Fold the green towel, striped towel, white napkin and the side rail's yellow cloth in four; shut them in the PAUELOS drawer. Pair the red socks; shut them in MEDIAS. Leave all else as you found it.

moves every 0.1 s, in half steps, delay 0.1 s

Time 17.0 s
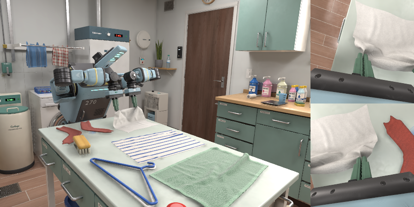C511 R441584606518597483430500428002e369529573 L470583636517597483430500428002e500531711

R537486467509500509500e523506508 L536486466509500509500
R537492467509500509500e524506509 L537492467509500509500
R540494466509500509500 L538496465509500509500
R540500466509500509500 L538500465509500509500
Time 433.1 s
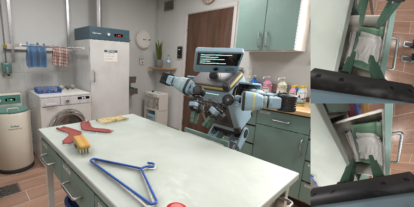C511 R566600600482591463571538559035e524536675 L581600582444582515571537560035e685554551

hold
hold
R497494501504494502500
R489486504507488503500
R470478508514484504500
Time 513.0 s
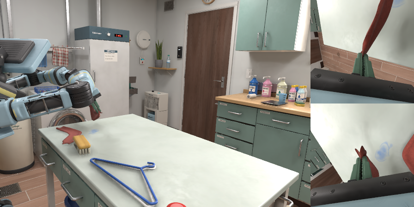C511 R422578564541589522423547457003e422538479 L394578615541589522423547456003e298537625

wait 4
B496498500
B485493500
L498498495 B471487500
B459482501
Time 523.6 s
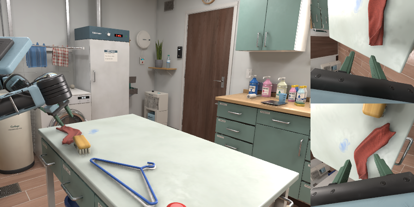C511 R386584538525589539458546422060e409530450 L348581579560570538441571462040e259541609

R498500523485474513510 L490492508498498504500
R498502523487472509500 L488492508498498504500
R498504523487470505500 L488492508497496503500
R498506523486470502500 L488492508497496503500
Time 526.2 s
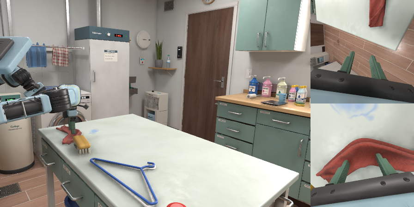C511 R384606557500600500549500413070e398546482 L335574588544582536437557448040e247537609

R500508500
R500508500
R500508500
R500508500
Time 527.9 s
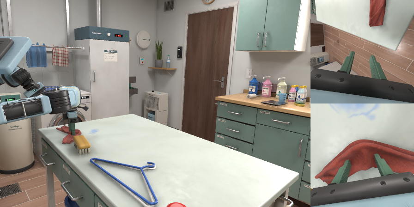C511 R384608557500600500549500413058e398547482 L335574587544582536437557448040e247537609

R501508498500500500494
hold
R501508498497500501494
hold
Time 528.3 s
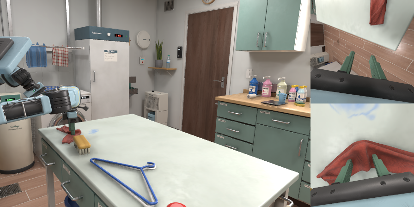C511 R384608557500600501549500413047e398547482 L335574587544582536437557448040e247537609

R500508500498500499494
hold
R501506498500500500494
R501508498
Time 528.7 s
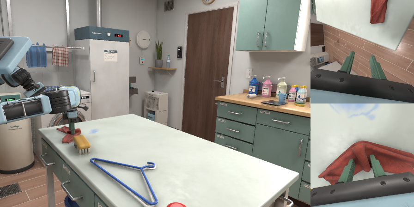C511 R384608557501600500549500413035e398547482 L335574587544582536437557448040e247537609

R501508498499500502494
hold
R501508498498500499493
hold
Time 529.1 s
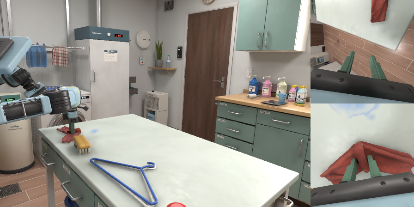C511 R384608557500600500549500413022e398547482 L335574587544582536437557448040e247537609

R500508500498500499495
hold
R500508500499500502491
R501508498500500500491
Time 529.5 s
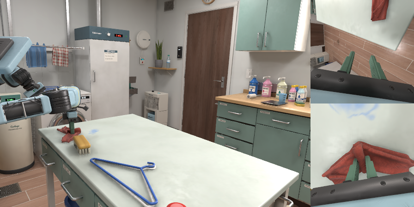C511 R384608557500600500549500413009e398547482 L335574587544582536437557448040e247537609

hold
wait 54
R500506500
R498496499
R499482497499498502500
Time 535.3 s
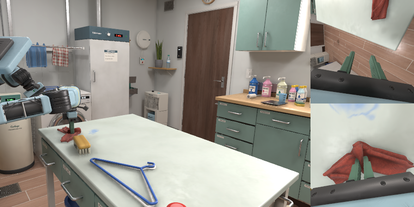C511 R384608557501600500549500413009e398547482 L335574587544582536437557448040e247537609

R499464497
R496448498499500502500
R495444497
R495444496
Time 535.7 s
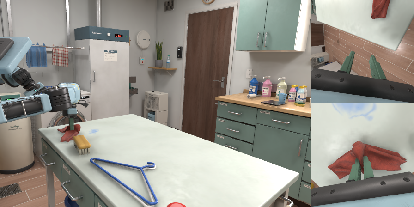C511 R384601556500600500550500413008e398544481 L335574588544582536437557448040e247537609

R496444494500498500500
R495444491
R495444491
R496446489498498499500
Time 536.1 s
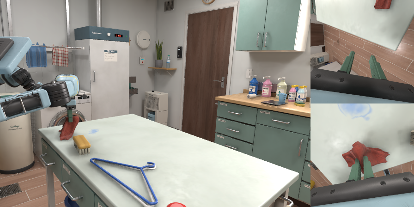C511 R382587555499600500550500414008e397536480 L335574588544582536437557448040e247537609

R496446489498496499500
R495446487500496500500
R498448481500496500500
R499450478500494500500
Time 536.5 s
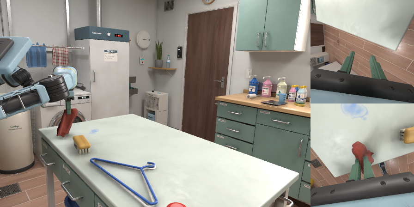C511 R382577553500600499552499415008e396532479 L335574588544582536437557447040e247537609

R501450474500492500500
R501454470499492502500e504472478
R503458464499492502500
R506464459500494500500
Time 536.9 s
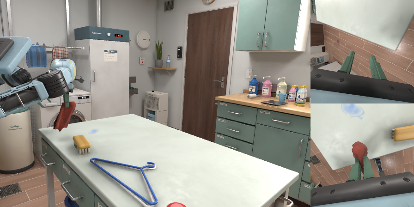C511 R382565546499600499557500418008e398525472 L335574588544582536437557447040e247537609

R508470455500494500500
R509474451500492500500
R512478450498492499500
R512482450497494501500
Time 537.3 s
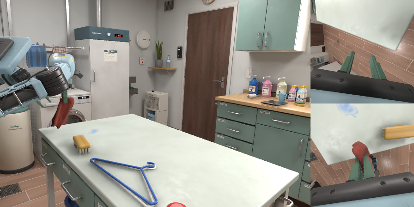C511 R383559536500600500562500421008e402523463 L335574588544582536437557448040e247537609

R509486460499496502500
R507490470
R503496484500498500500
hold
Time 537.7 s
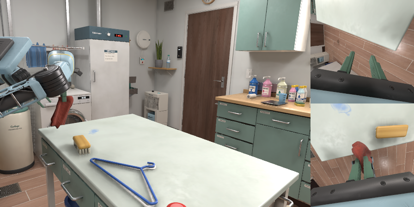C511 R385556528499600499564500423008e404523457 L335574588544582536437557448040e247537609

hold
hold
hold
hold
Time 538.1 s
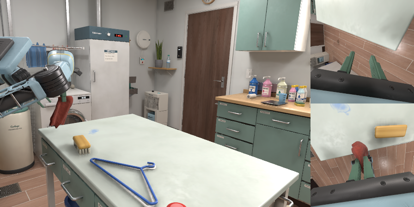C511 R385556528499600499564500423008e404523457 L335574588544582536437557447040e247537609

hold
hold
hold
hold
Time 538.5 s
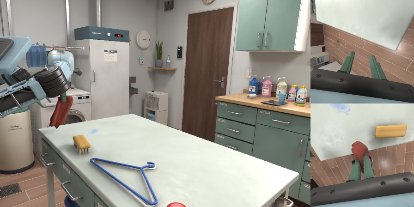C511 R385556528499600499564500423008e404523458 L335574588544582536437557448040e247537609

hold
hold
hold
hold
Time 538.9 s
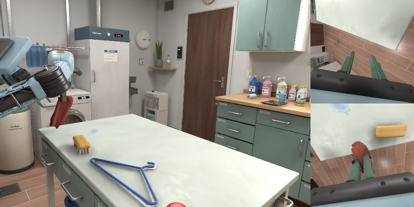C511 R385556528499600499564500423008e404523458 L335574588544582536437557448040e247537609

hold
hold
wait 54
B500502499
B500504497
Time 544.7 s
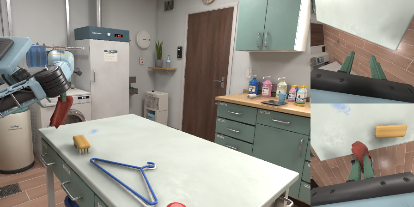C511 R385556528499600499564500423008e404523458 L335574588544582536437557448040e247537609

B500506496
B500508495
B500509493
B500511491
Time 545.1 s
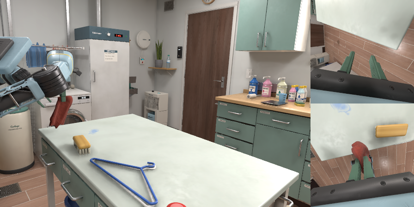C511 R384556529499600499563500422008e402523458 L335574589545582536436557449040e247537612

B500513490
B500515489
B500517488
B500519487
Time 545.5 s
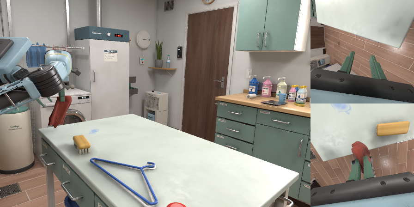C511 R382556530499600499560500420008e399523458 L335574592546582534435557450040e248537616

B501520486
B501522484
B500524483
B500525482
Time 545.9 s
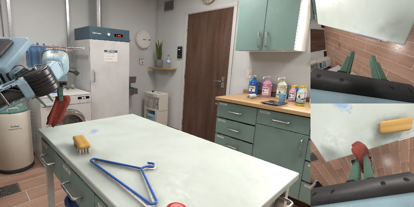C511 R380556532499600499557500418008e393523460 L335574596547582532432557453040e249537624

B500526481
B500528480
B500529478
B501530477
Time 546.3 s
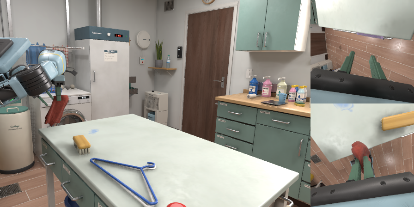C511 R376556535499600500552500414008e385523463 L335574602549582529430557458040e251537634

B501532477
B501534476
B500534476
B500535474
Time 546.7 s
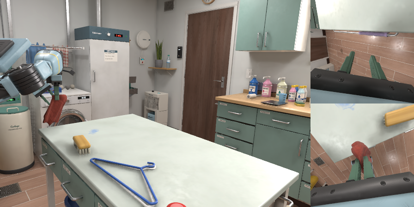C511 R371556540499600500545500411008e373523467 L336574609551582525427557463040e255537650

B501536474
B501537473
B501538472
B501539472
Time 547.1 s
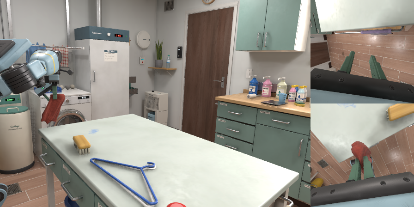C511 R367556544499600500537500407008e363523472 L338574617553582521424557469040e260537664

B500540472
B500540471
B501540470
B501541470
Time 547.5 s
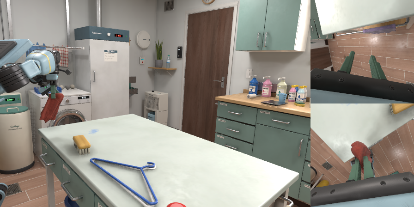C511 R363556550499600500529500404008e353523478 L340574624555582516421557476040e267537678

B501541471
B501541471
B501541470
B501541470
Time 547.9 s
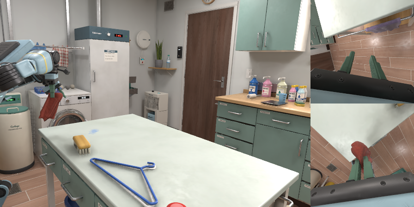C511 R359556556499600500520500402008e343523485 L343574632556582511420557483040e275537693

B501541470
B501541471
B501540471
B500539471
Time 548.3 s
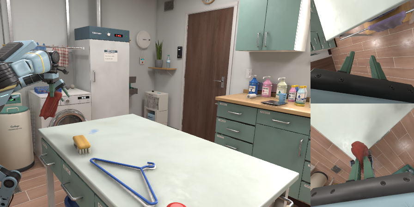C511 R356556563499600500512500401008e333523493 L347574640557582506418557490040e284537706

B500540471
B501539472
B501538472
B501537473
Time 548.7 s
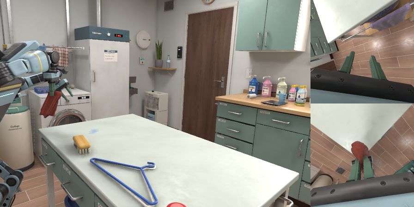C511 R354556568499600500504500400008e327523500 L350574646557582502418557497040e292537715

B501537473
B500536474
B500535475
B501534476
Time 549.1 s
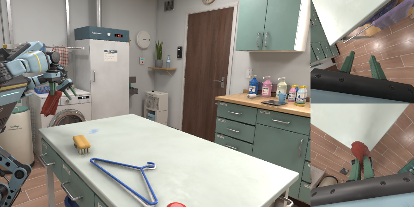C511 R352556575499600500495500400008e318523511 L355574653557582497418557504040e304537728

B501533477
B500531477
B500530478
B500528479
